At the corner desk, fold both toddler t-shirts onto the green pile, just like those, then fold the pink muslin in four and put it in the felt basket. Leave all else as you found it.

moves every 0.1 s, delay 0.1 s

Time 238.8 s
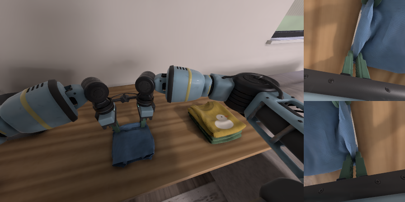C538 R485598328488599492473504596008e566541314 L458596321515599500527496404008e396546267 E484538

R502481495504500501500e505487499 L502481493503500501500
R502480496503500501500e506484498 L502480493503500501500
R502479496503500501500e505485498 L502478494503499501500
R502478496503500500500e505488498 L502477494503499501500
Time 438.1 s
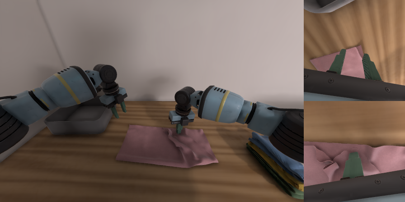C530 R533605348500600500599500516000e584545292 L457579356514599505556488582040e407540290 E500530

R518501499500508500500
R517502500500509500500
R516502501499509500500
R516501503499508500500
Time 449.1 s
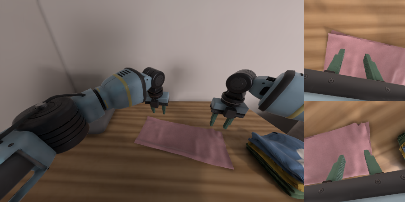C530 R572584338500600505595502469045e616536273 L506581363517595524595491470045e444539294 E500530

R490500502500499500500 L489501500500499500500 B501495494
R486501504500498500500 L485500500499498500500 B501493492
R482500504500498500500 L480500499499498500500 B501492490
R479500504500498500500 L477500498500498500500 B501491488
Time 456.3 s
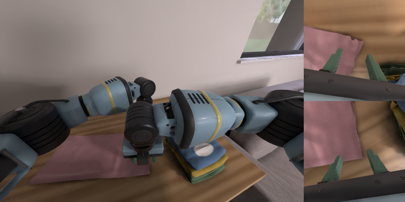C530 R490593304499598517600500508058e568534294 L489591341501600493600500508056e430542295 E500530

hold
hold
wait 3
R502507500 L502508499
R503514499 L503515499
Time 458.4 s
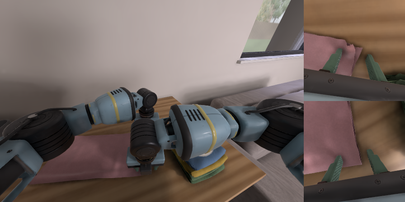C530 R491605304499598517600500508058e568540295 L491603341501600493600500508056e431548295 E500530

L500503500500501500500
hold
L500503500500500500500
hold
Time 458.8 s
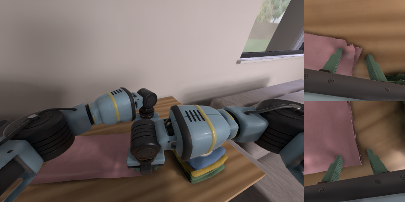C530 R491605304498598517600500508058e569540295 L491603341500600493600500508056e431548295 E500530

hold
hold
R500503501
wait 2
R497502500500500499490 L497503500500500499492
R495502500500500499483 L494503500500500499484
R494503500 L493503500
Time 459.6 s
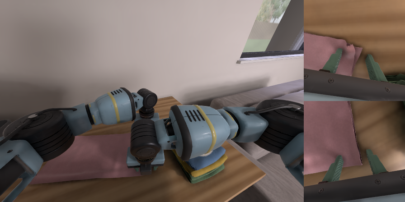C530 R491605304498598517600500508049e568541295 L490603341500600494600500508051e431548295 E500530

R494503500500500500490 L495503499499500500492
R494503500500500500490 L494503499499500500500
R495503500500500499490 L494503499499500500490
R494503499500500499490 L494503500500500500490
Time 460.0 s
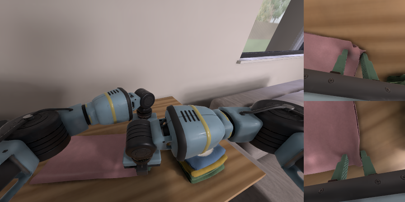C530 R488605304498598518600500508030e566541296 L488603341500600493600500508032e428548295 E500530

R495503499500500500493 L495503500500500499490
R496503500 L495503500
R497503500499500500494 L496503500499500500495
R497503500 L497503500
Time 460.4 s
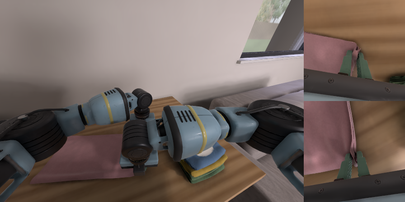C530 R486605303498598518600500508014e564541296 L486603341501600494600500508013e426548295 E500530

R497503500500500499500 L497503500
hold
L498503500500500500496
hold
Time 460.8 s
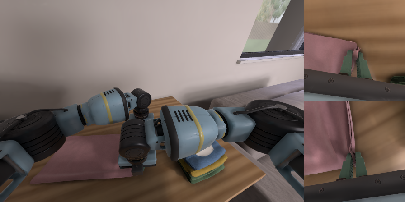C530 R485605303499598518600500507008e562541296 L485603341501600493600500508012e425548295 E500530

L499503500500500500490
hold
L498503500499500500495
L499503500499500500495
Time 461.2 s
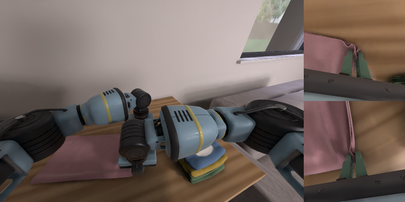C530 R485605303499598518600500507008e562541296 L485603340501600494600500508011e425548295 E500530

L499503501500500500495
hold
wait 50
R498496500 L498496500
R497489500 L498489501
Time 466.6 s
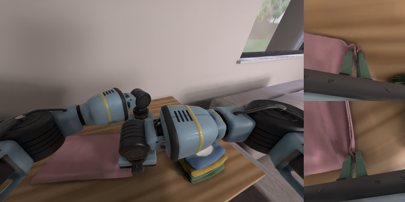C530 R485605304499598518600500507008e562541296 L485603341501600493600499508011e425549295 E500530

R496484500500500500495 L497484501
R496483500 L496483501
R495482501 L495483501
R494482501 L494483501
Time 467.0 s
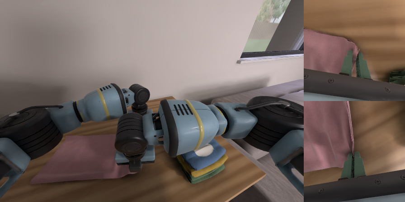C530 R484599303499598517600500507003e561538295 L483597341501600494600500508011e424546295 E500530

R492482501500500502500e496489499 L492482501e495486499
R490482501500500503500 L491482502e495487499
R489482502500499503500 L489482502
R487482502499499504500 L486482502
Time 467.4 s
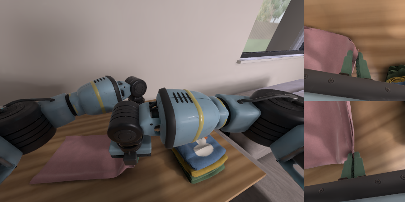C530 R481591304497598518600502507003e559534295 L480589341501600494600500507011e422541294 E500530

R484481502499500504500 L484481502
R482481502500500503500 L483481502
R481481502500499503500 L481481503
R481482503500499504500 L480482503
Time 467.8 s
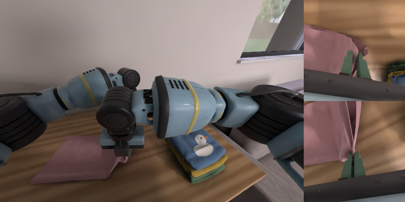C530 R474583305492598517599507508003e555531294 L473581342501600494600499507011e417537293 E500530

R488489502 L488489502499500501500
L496496501
R500500500
hold
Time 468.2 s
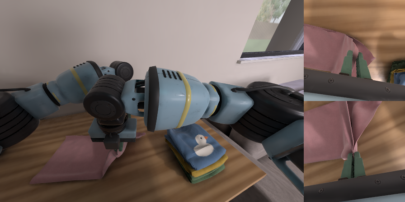C530 R469578306488598517599510509003e552530294 L468576343500600493600500507011e415535292 E500530

hold
hold
hold
hold
B499503500
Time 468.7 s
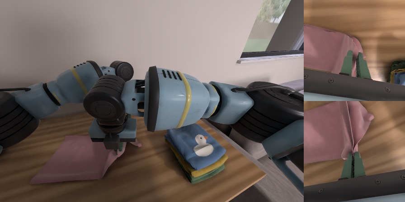C530 R469578306488598517599510509003e552530294 L468576343500600493600500507011e415535292 E500530

B497509500
B496516500
B494522500
B493526500
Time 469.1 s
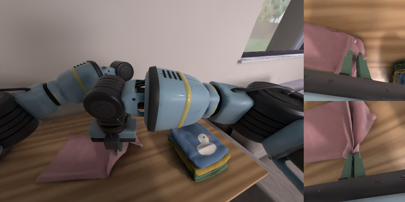C530 R469578306488598517599511509003e553530294 L468576343500600493600500507011e416535293 E500530

B492529500
B491532500
B491535500
B491536500
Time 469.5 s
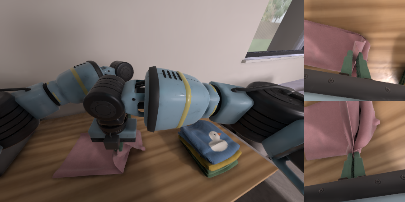C530 R469578306488598517599510509003e552530294 L468576343500600493600500507011e415535292 E500530

B491535500
B491533499
B492530499
B492527500
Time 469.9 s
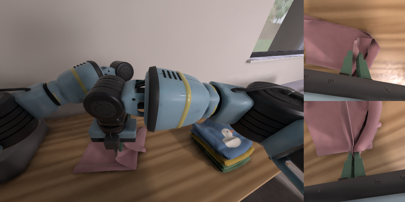C530 R469578306488598517599510509003e552530294 L468576343500600493600500507011e415535292 E500530

B493523500
B495518500
B497513500
B499507500
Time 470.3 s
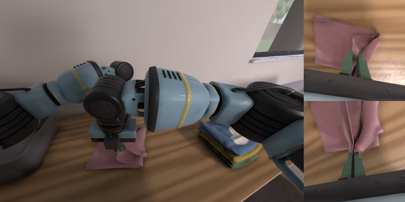C530 R469578306488598517599510509003e553530294 L468576343500600493600500507011e416535293 E500530

hold
hold
hold
hold
